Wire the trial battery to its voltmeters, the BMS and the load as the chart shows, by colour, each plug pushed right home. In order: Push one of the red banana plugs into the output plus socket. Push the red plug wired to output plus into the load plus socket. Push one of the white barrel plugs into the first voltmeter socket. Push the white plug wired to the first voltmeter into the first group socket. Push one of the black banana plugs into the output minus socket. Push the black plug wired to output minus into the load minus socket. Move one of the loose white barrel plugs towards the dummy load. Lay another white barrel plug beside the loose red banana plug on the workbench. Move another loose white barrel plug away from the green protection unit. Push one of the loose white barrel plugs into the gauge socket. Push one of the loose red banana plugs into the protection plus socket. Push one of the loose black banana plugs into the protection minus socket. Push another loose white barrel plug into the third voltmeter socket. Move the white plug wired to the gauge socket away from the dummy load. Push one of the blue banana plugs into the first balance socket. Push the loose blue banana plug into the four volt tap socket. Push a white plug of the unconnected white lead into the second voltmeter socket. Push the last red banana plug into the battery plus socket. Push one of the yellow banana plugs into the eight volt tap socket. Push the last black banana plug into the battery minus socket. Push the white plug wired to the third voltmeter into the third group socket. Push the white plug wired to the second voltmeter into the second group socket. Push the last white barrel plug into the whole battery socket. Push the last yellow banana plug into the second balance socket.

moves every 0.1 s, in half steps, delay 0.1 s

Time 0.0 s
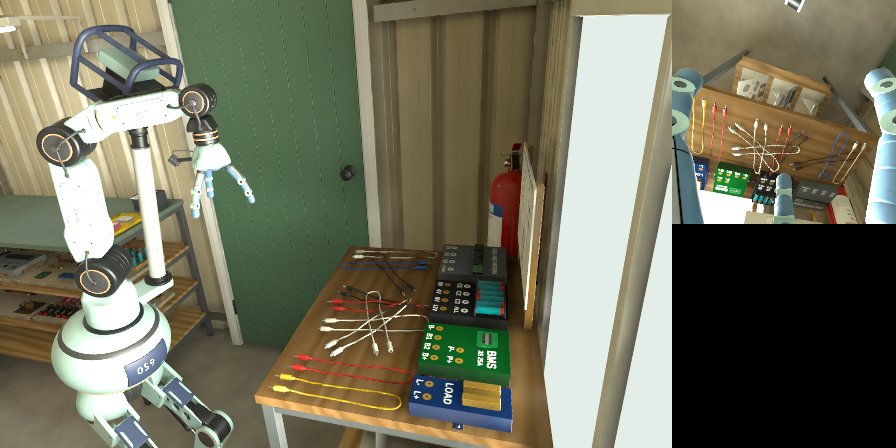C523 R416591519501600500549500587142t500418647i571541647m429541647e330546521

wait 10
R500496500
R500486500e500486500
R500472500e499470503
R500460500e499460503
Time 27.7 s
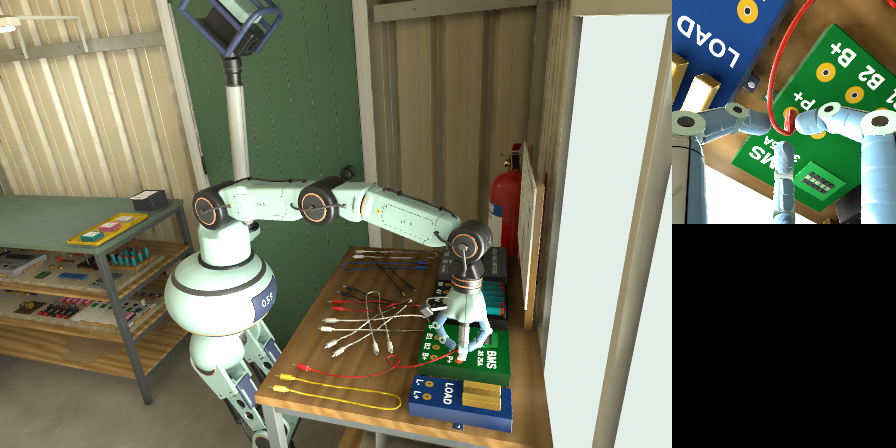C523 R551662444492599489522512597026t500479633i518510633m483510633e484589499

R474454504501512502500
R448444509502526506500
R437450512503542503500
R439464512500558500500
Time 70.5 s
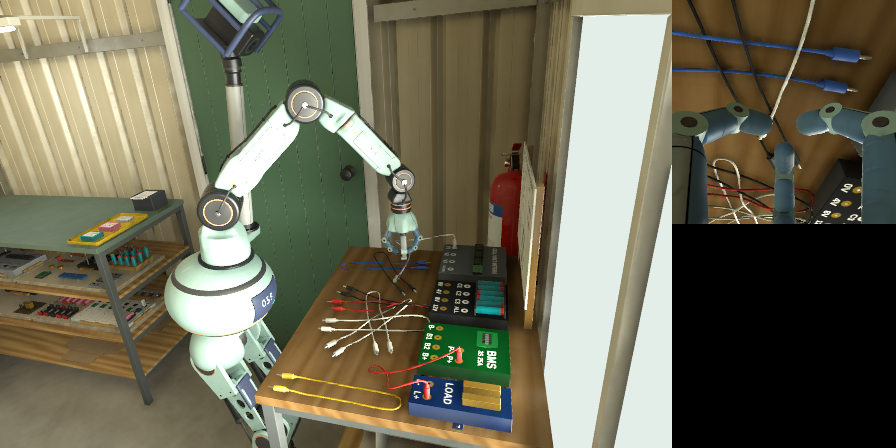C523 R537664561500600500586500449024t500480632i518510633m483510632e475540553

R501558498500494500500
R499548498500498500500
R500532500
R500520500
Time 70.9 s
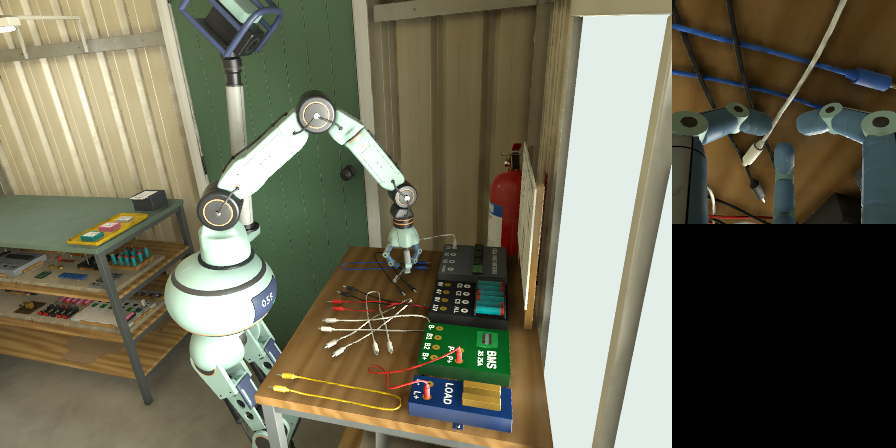C523 R538677561500600500590500457024t500480632i518510633m483510632e482548554

R500508500
R498504499
R496502493
R494500487i499499500
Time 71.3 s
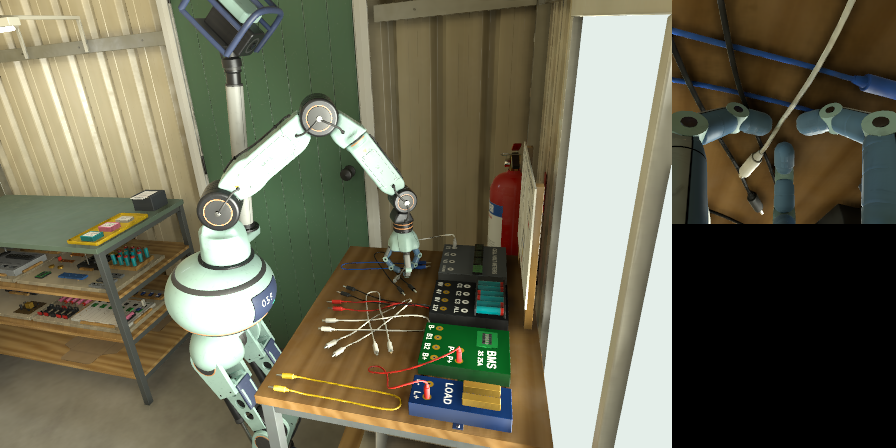C523 R538679561500600500590500456024t500480632i518510633m483510632e482549554

R492502481
R492502479
R492502479
R493502483
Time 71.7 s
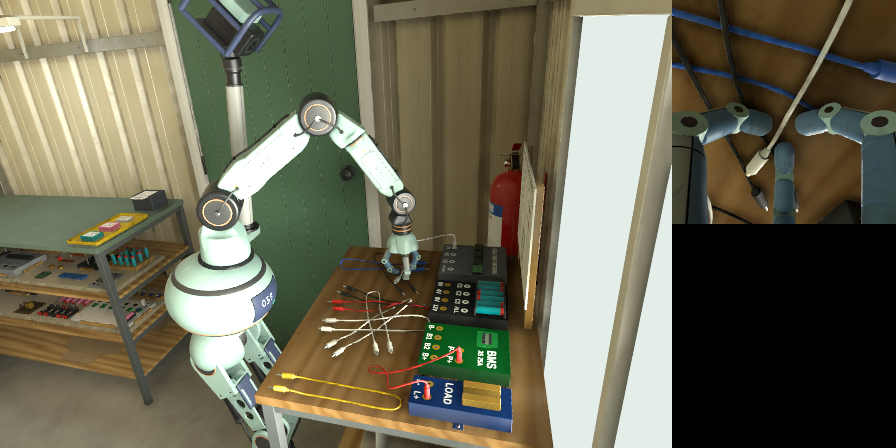C523 R536679557500600500590500456023t500480632i517509632m483510632e482548551

R495502491
hold
hold
hold
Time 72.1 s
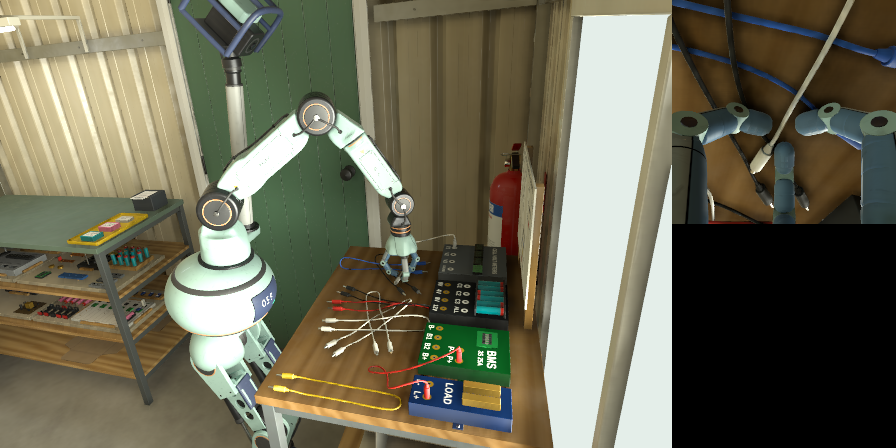C523 R535679556500600500590500456023t500480632i517509632m483510632e481548551

Rt500504500i496498500m504497500
Rt500505500
Ri496498500m504497500
Rt500504500i496498500m504498500
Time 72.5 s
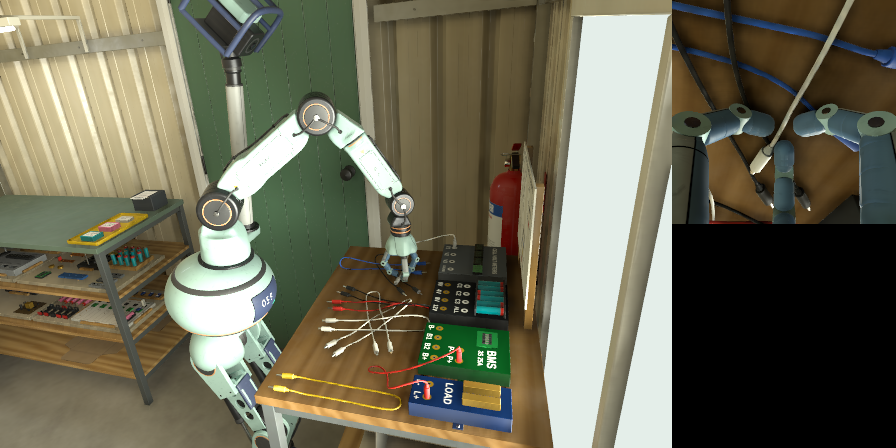C523 R535679556500600500590500456016t500484632i514508632m486508632e481548551

R500502500t500504500i496498500m504498500
Rt500504500i496498500m504498500
Rt500504500i496498500m504498500
Rt500504500i496498500m504497500
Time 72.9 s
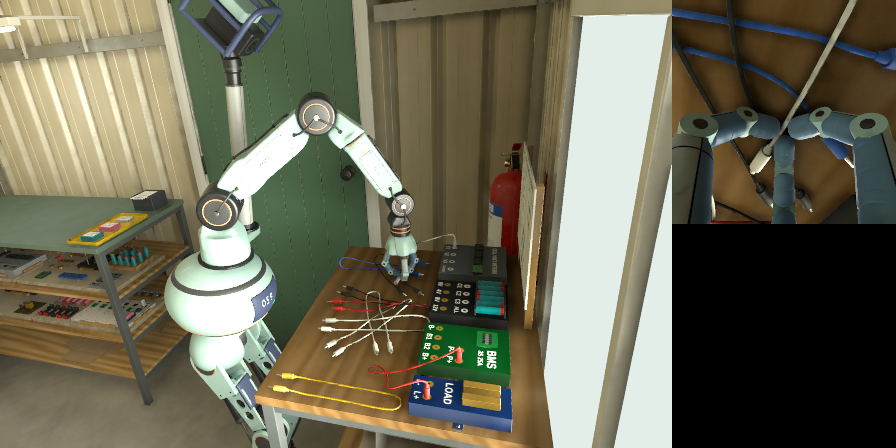C523 R535679556500600500590500456008t500488632i510506632m490506632e481548551

Rt500505500i496497500m504497500
Rt500505500i496497500m505497500
Rt500501499i495497499m505497499
Rt500503498i496497497m504498497
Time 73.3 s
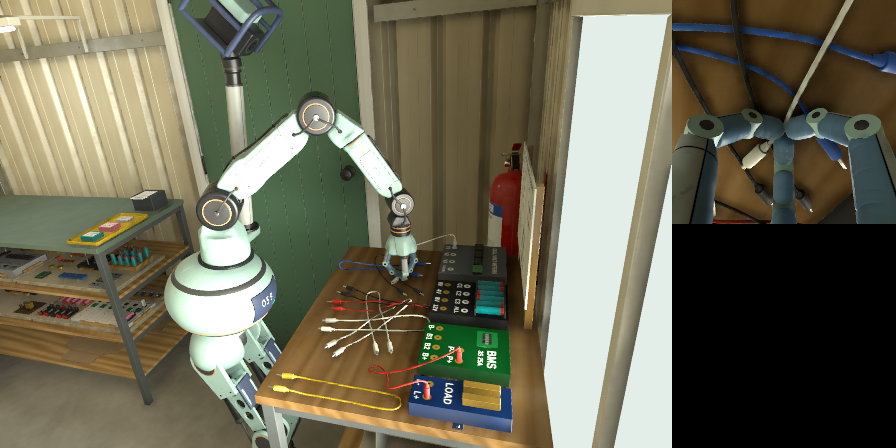C523 R535679555500600500590500456003t500491634i508505634m492505634e481547551

Rt500508494i491494492m509495492
Rt500512492i486492488m514492488
Rt500512492i485492488m515492488
R500498500
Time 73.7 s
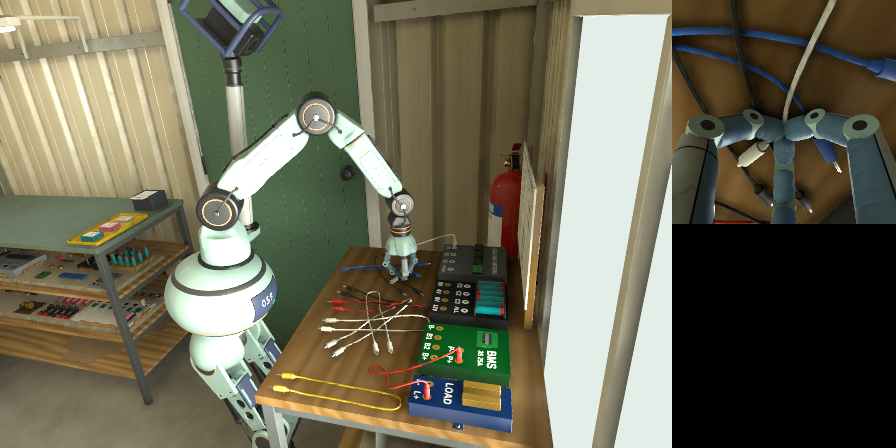C523 R535679556500600500590500456000t500493632i506505632m495503632e481548551

R500490500
R500478500i487491489
R500466500
R500454500
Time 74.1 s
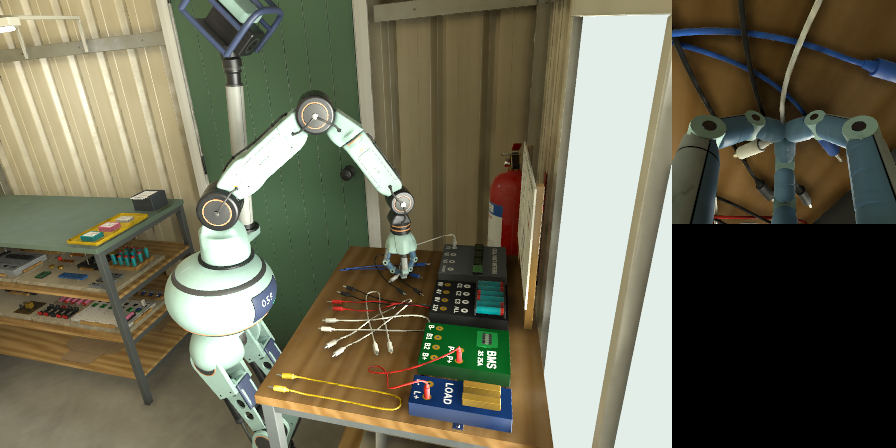C523 R535676555500600500590500456000t500493632i506505632m495504632e479545550

R500446500
R501440502
R501440502
R500450500
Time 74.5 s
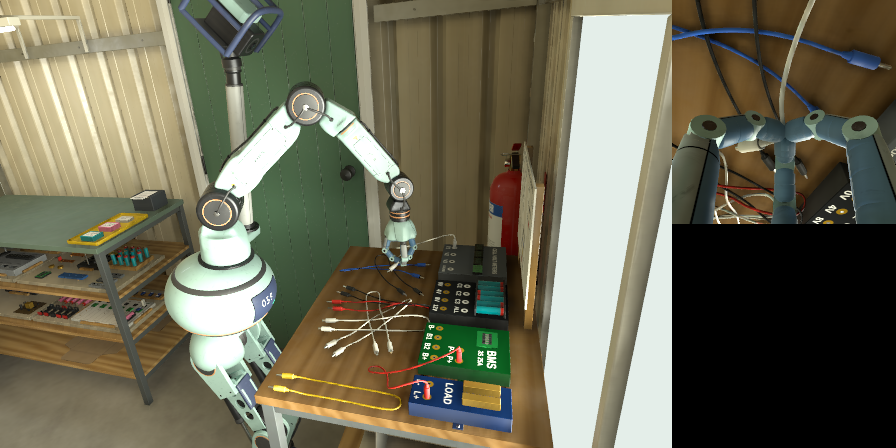C523 R535663556500600500590500456000t500493632i506505632m495504632e473538550

R500464500
R502480499
hold
R500500500
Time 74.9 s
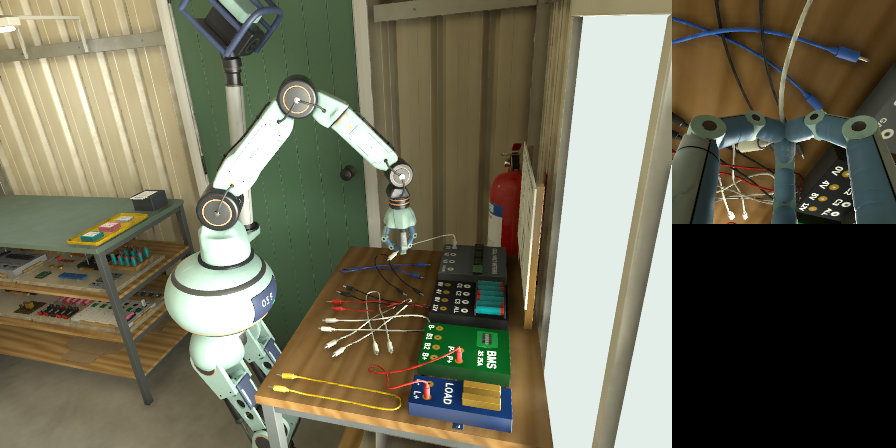C523 R535657556500600500590500456000t500493632i506505632m495504632e470536550

hold
hold
hold
hold
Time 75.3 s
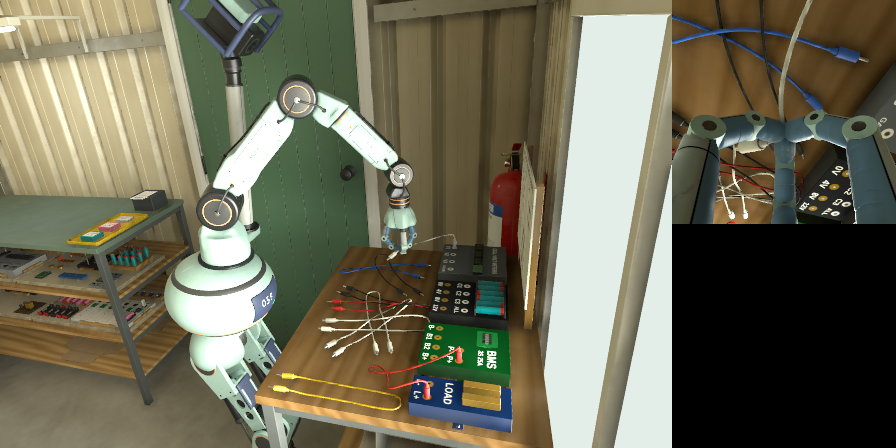C523 R535657556500600500590500456000t500493632i506505632m495504632e470536550

hold
hold
R509480495508496500500
R521462486521490500500
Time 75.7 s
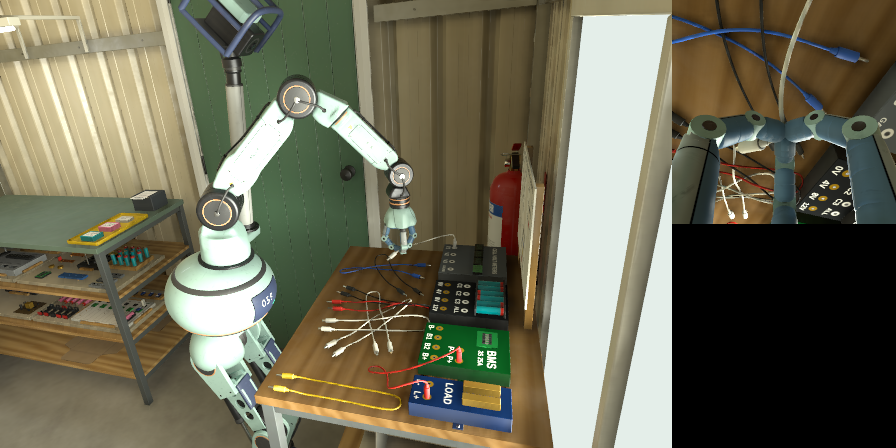C523 R535656556500600500590500457000t500493632i506505632m495504632e470535549

R544454466536482496500
R570454448549474490500
R582466440553470480500
R587480441552470472500
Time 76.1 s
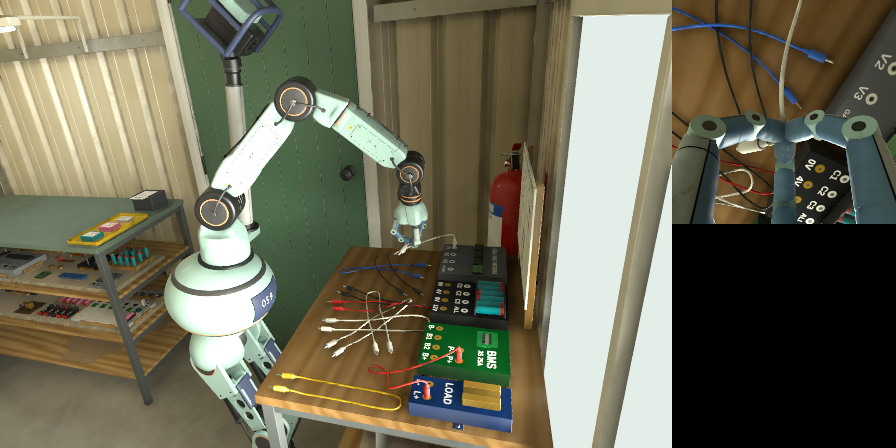C523 R547646548503596529596506473000t500493632i506505632m495504632e474540537

R584494444549472462500
R582506445546474457500
R575520449539478455500
R568530455531482456500
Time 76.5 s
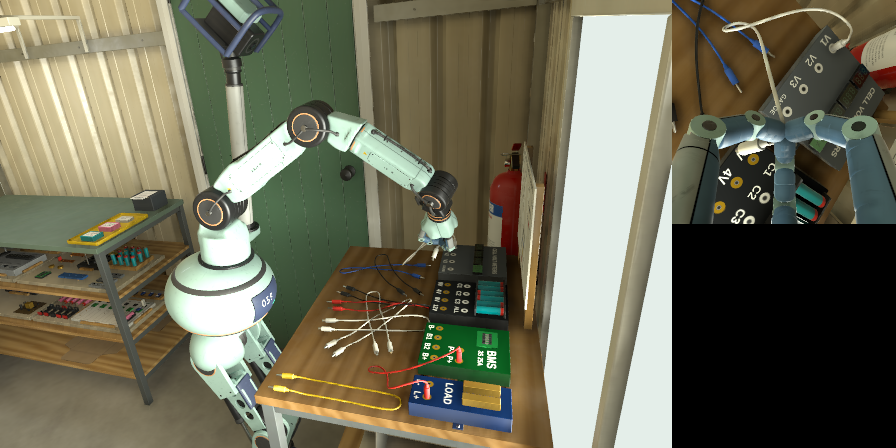C523 R565645537516577561599485493000t500493632i506505632m495503632e483557522

R557538467519488465500
R541542477510494478500
R526534488505498488500
R513524494
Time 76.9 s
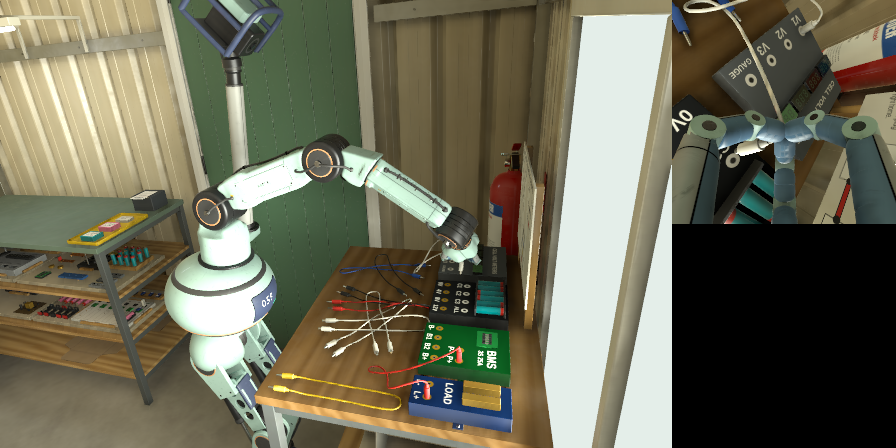C523 R575651531525565572594466498000t500493632i506505632m495503632e488571516

R506512498
hold
R500502500
hold
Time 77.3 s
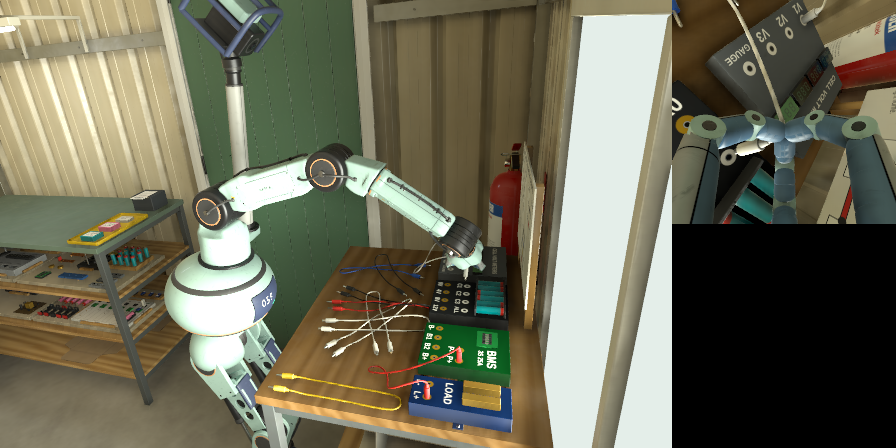C523 R577654530527564572593464498000t500493632i506505632m495503632e489575515

hold
hold
R500510494
R502518487
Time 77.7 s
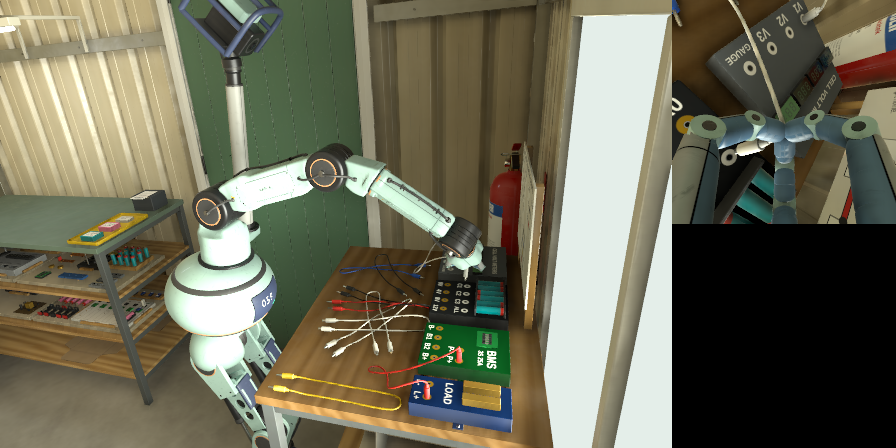C523 R577655530527564572593464498000t500493632i506505632m495503632e489576515

R505518490
R507514496
R506510498
R504510499
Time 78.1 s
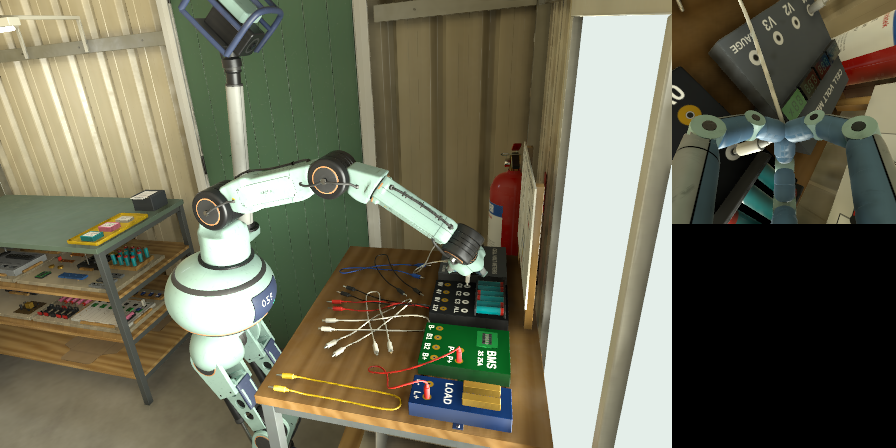C523 R579658528527564572593464498000t500493632i506505632m495503632e490580514

R504510499
R504510499
R500506494
R497504488496500501500
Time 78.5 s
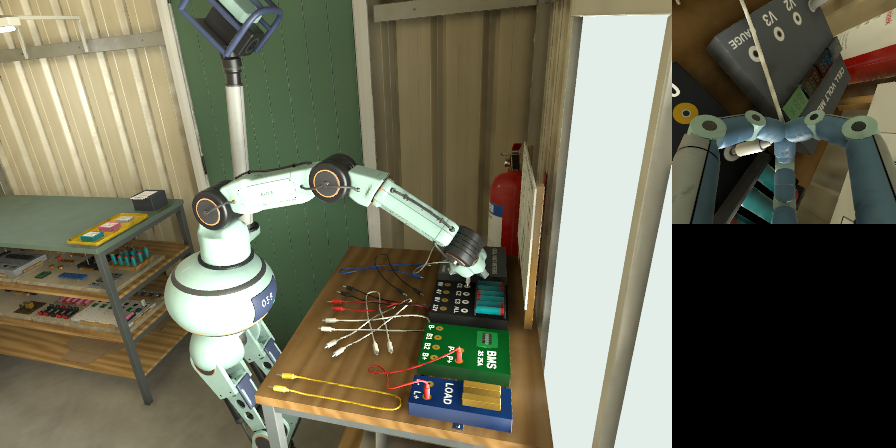C523 R579660528527564572593464498000t500493632i506505632m495504632e490582514

R494504485485500505500
R492506488476500509500
R493506490470500513500
R495508491469500513500
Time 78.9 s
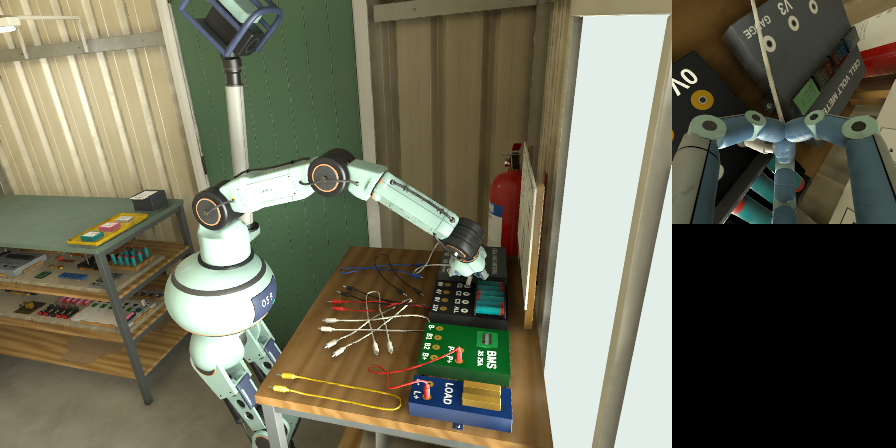C523 R578660525524573564595468502000t500493632i506505632m495504632e490578515

R498508494466500512500
R499512498466500512500
R499512502467500514500
R499514502469500513500
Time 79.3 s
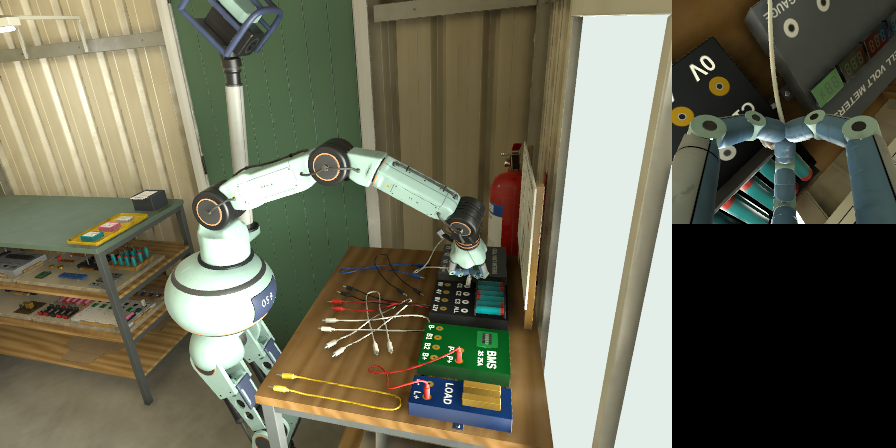C523 R578661523517588543597477509000t500494632i506505632m495504632e490573521

R499514502469500513500
R501514502469500513500
R501512502470500511500
R499512502476496509500
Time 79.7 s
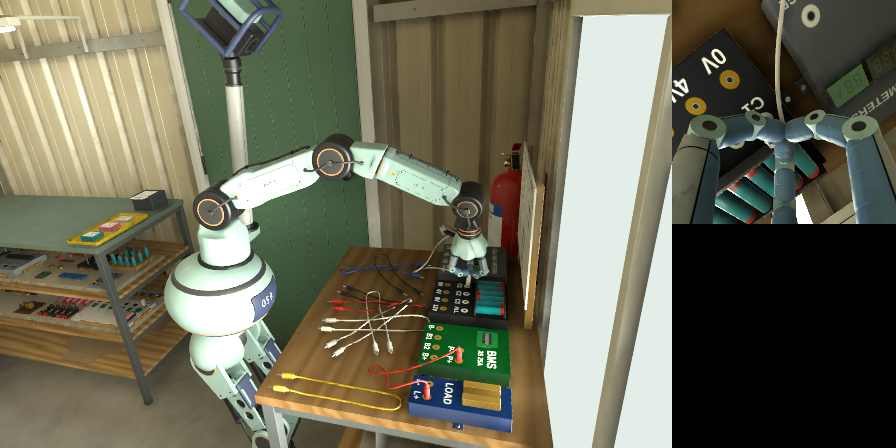C523 R577662523508598519599490513000t500493632i506505632m495504632e492572529

R497514503487472506500
R494516500494446502500
R492516500498436501500
R492516500501434502500
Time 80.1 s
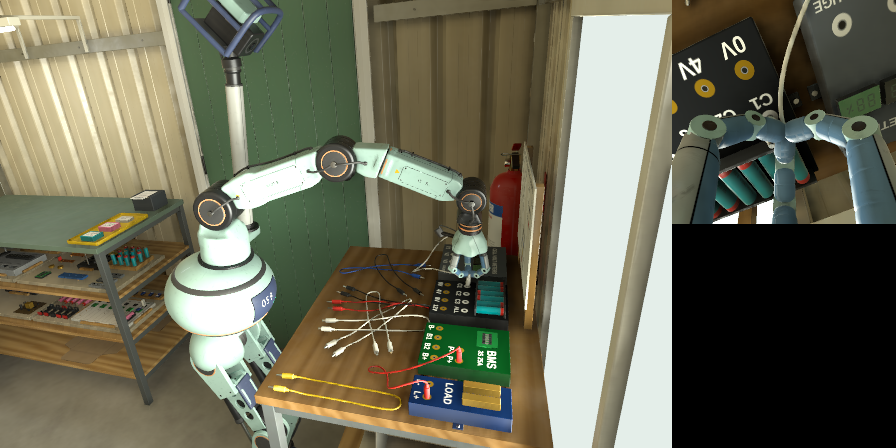C523 R576663523502599513592493539000t500493632i506505632m495504632e494574531

R494518500502432501500
R494520500502432501500
R493518498501434502500
R495520497501434502500
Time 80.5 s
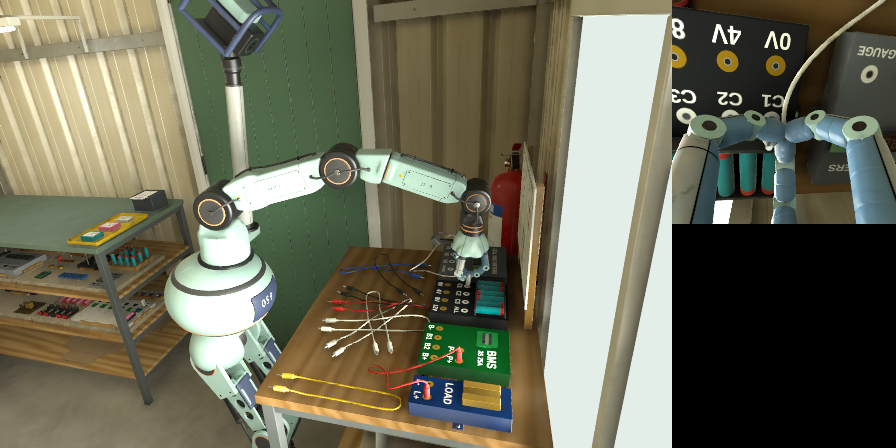C523 R575664523495599513562493578000t500493632i506505632m496504632e495579531

R497518497501432502500
R497520497501438502500
R497518497500462500500
hold
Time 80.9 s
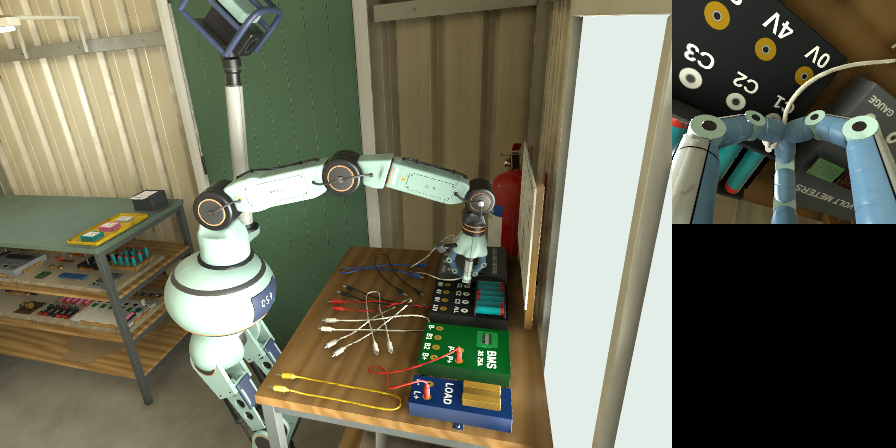C523 R574665522490599508520494598000t500494631i506505632m496504631e497584532

R500516500501496502500
hold
hold
R502512499t500509494m511492490
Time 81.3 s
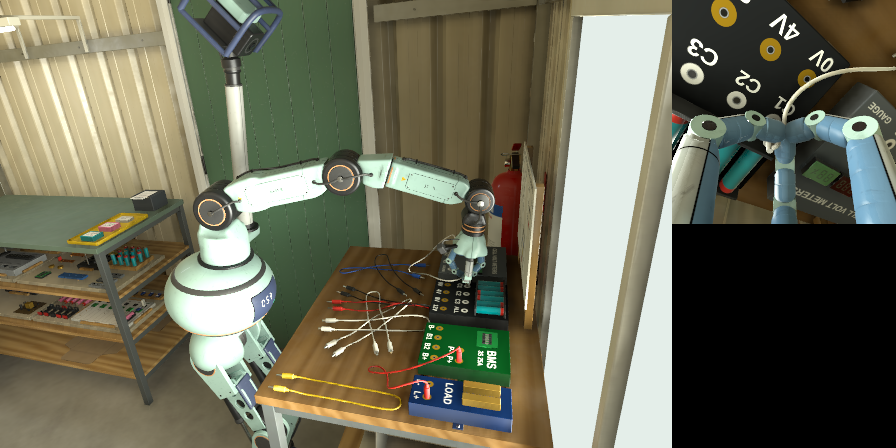C523 R574665522490599508518494598000t500494631i506505632m496504631e497584532

R501506498t500504497i493494494m506495494
R499504498t500494500i503500499m496501499
R500500500t500487502i510504501m488506501
R502496499t500487503i512506502m487507502
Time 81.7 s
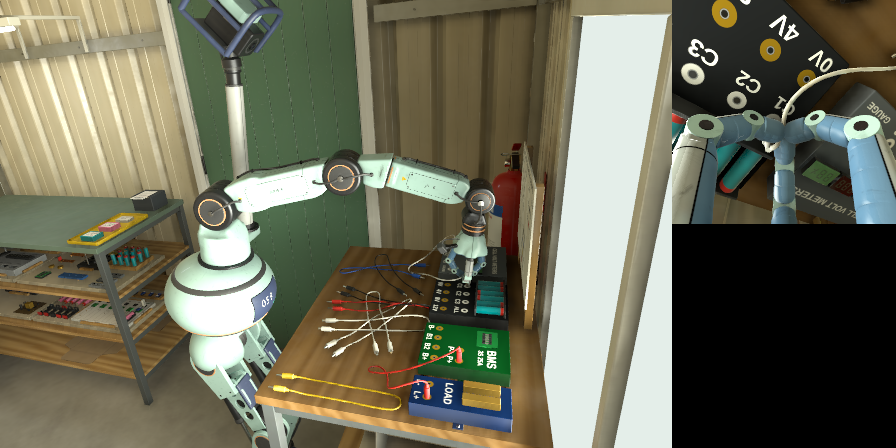C523 R574664522490599508518494598001t500491630i507505630m494504630e497584532

R502492499t500489502i511505502m489506502
R499480498t500494500i508504501m496502501
R500464500499500498500t500498500i505502501
R500436500498500492500t500502499
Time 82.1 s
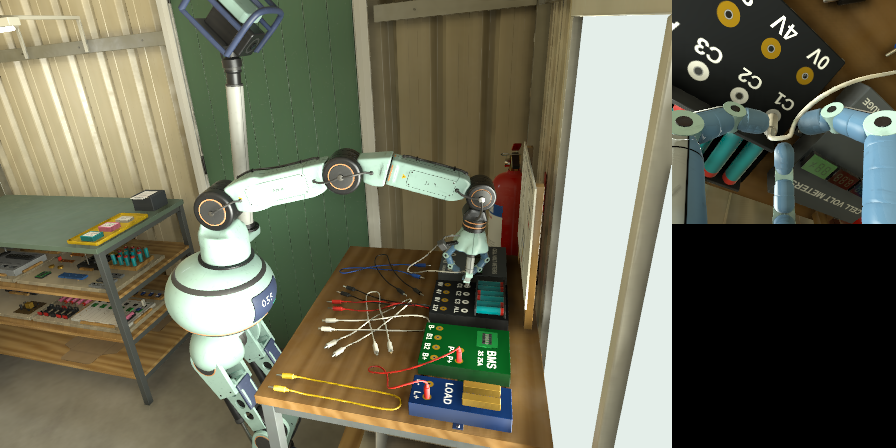C523 R574661522490599508518494598028t500477633i519512633m482510632e497583532

R499416498495500489500i499499500
R503434495490500486500i497498500
R507470494488500487500t500501500
R505502496491500492500
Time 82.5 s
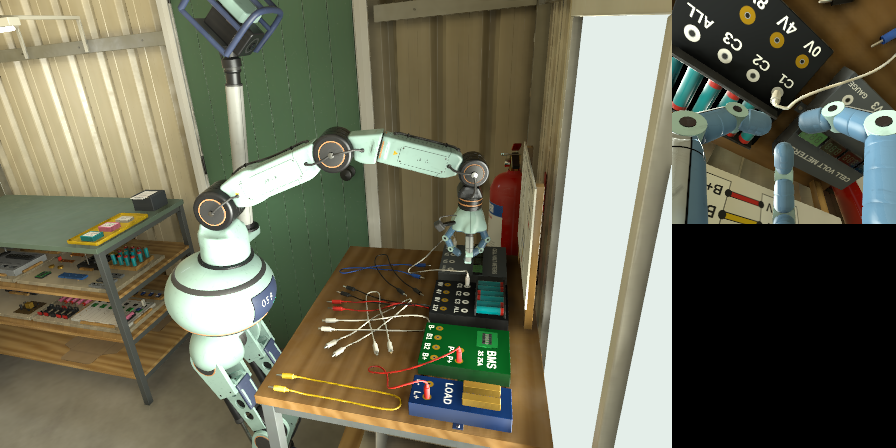C523 R575647521499600503518497598026t500480632i519511633m483510633e492569533

R502518499
R500516500498500501500
hold
hold
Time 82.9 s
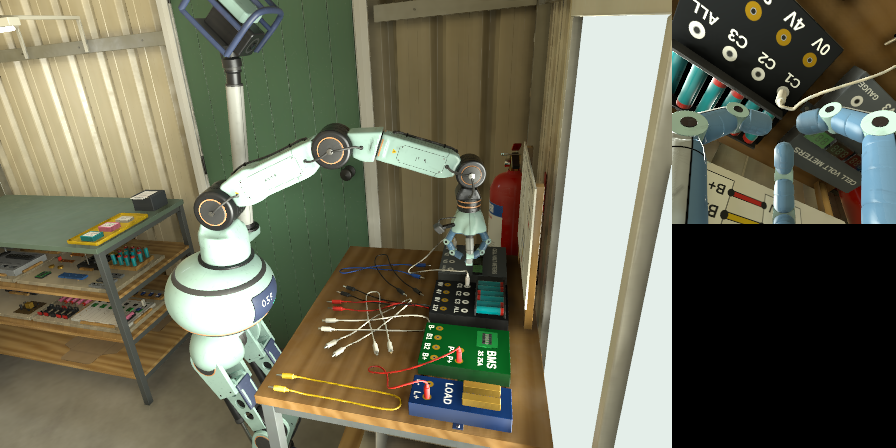C523 R575649520501600500518500598024t500480632i518510633m483510633e491566534

R500504500t500504500i495497499m504498500
R500510500
R500516500t500504500i495497500m504497500
R500518500t500504500i496498500m504497500
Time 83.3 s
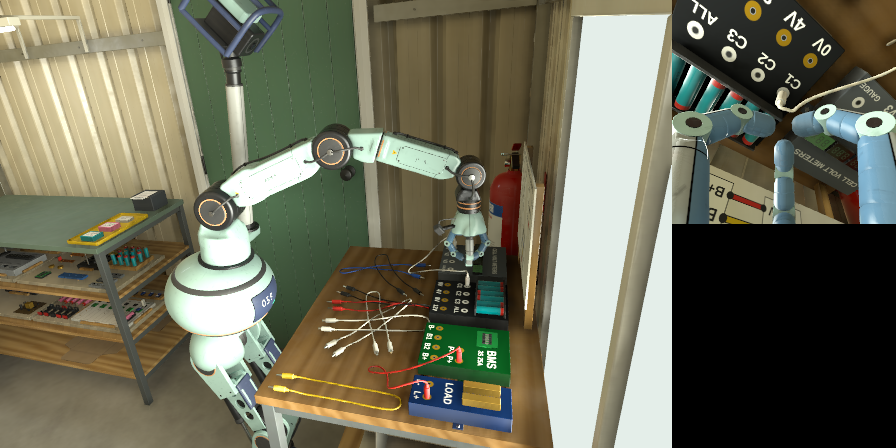C523 R575651520501600500518500598016t500484632i513507632m486508633e492567534

R500520500t500504500i496498500m504497500
R501522502t500504500i495498500m505498500
R501522502t500504500i496498500m505498500
R500520500501500502500t500504500i496497500m505498500
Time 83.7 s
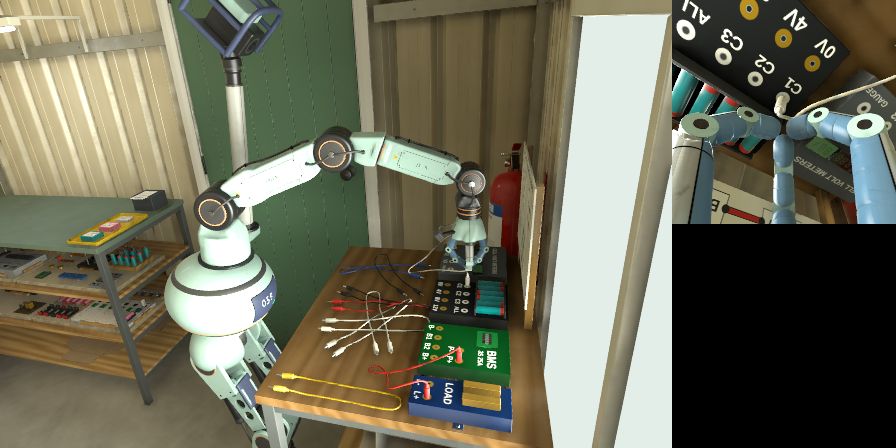C523 R575656521500600500518500598005t500489632i508505633m491505633e492569534

R500514500t500504500i496497500m505497500
R500512500t500504501i496498500
R500512500t500503500i498499499m501499499
R500514500t500503498i495497496m505497496
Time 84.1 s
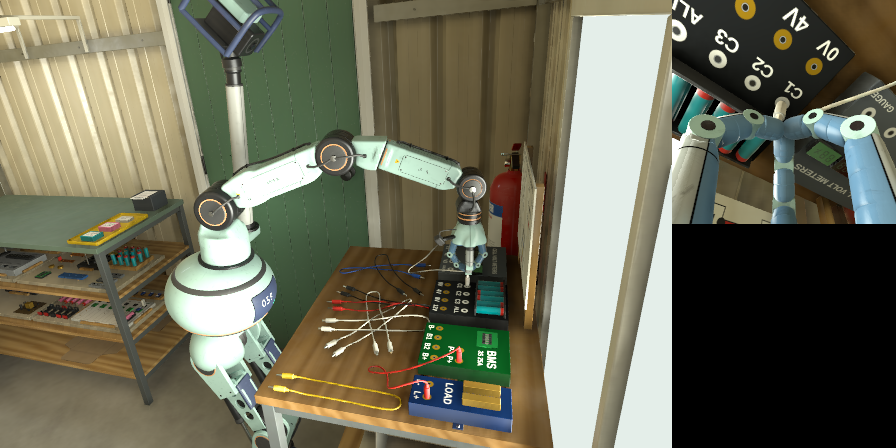C523 R575659521500600500518500598000t500492634i507504634m493504634e493571534

R500514500t500503497
R500514500t500508494i488493490m513493490
R500516500t500513490i481490482m519489482
R500520500t500516488i478488478m522487478
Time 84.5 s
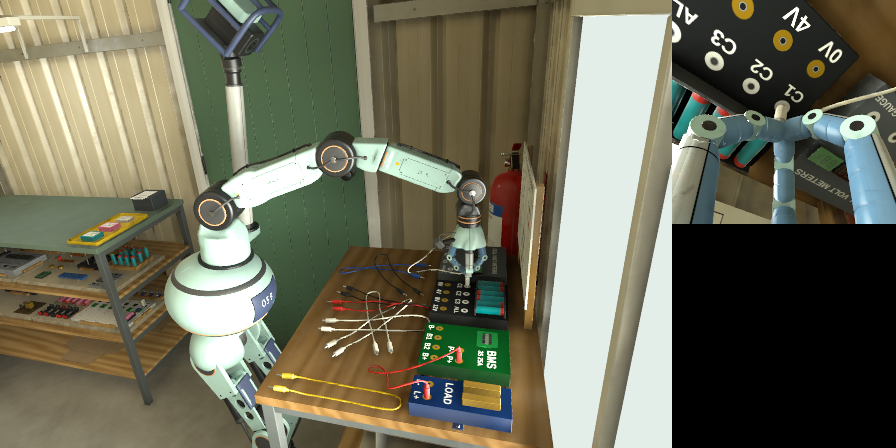C523 R575660521500600500518500598000t500493632i505503632m494504633e493572534

R500522500
R500524500
R498528501
R498524501
